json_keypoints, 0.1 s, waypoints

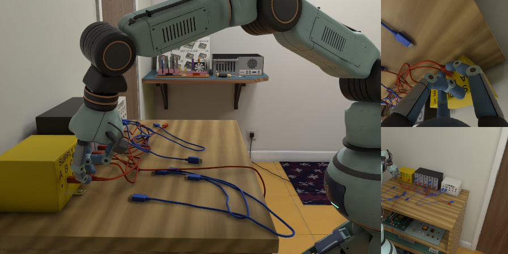R 614 289 887, 24 -16 -96, 96 19 21, 19, tips 0 28 100, 11 4 144, -11 -1 142. Base. Camera 405 944 1160, 2 -96 -26, -100 -2 -1
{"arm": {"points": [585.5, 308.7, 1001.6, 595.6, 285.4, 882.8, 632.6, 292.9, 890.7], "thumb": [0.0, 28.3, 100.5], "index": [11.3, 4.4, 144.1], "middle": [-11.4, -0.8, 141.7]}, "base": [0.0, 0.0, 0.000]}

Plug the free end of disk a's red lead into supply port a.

{"arm": {"points": [591.5, 312.1, 993.0, 609.3, 290.7, 875.6, 632.5, 296.2, 880.7], "index": [-6.9, 1.7, 134.4], "middle": [7.3, -2.5, 131.4]}, "base": [-0.3, -0.5, 0.001]}
